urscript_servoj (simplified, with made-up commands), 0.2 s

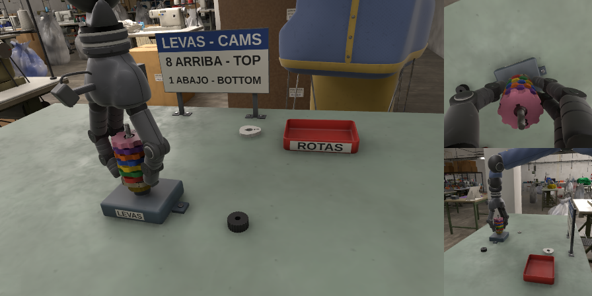R joints 111 17 -121 82 -68 24 -113, 889 -75 77, 0 0 -100, -7 -100 0, 47, tips 0 -34 177, 15 37 178, -15 35 178. Torso joints 623. Camera 1140 293 315, -70 -54 -46, -58 81 -8
servoj([1.9452, 0.2954, -2.1159, 1.4249, -1.1908, 0.4102, -1.9644])
rq_move(176)
set_thumb([0.000, -0.034, 0.177])
set_index([0.015, 0.037, 0.178])
set_middle([-0.015, 0.035, 0.178])
set_torso([0.623])

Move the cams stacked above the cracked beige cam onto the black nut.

rq_move(203)
set_thumb([0.000, -0.031, 0.177])
set_index([0.015, 0.032, 0.177])
set_middle([-0.015, 0.031, 0.177])
